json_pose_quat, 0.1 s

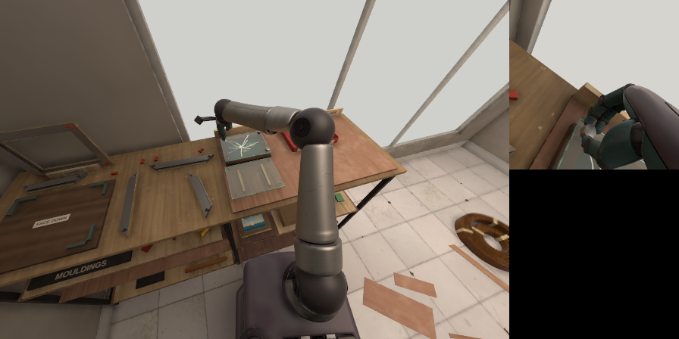R 686 272 68, -1 -1 -100, 97 26 -1, 10, tips 16 36 123, 24 63 125, 6 60 123, -10 42 56, -22 42 51. Base. Camera 19 150 613, 64 -3 -77, -5 -100 0
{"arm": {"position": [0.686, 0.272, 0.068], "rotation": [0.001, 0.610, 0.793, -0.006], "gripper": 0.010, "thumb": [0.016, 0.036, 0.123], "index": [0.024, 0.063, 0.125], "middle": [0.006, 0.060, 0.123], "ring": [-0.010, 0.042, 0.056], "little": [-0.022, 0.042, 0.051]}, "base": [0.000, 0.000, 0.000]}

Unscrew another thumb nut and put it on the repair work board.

{"arm": {"position": [0.686, 0.273, 0.067], "rotation": [0.001, 0.356, 0.935, -0.001], "gripper": 0.000, "thumb": [0.017, 0.058, 0.114], "index": [0.021, 0.049, 0.120], "middle": [0.006, 0.052, 0.120], "ring": [-0.011, 0.043, 0.056], "little": [-0.021, 0.041, 0.051]}, "base": [0.000, 0.000, 0.001]}
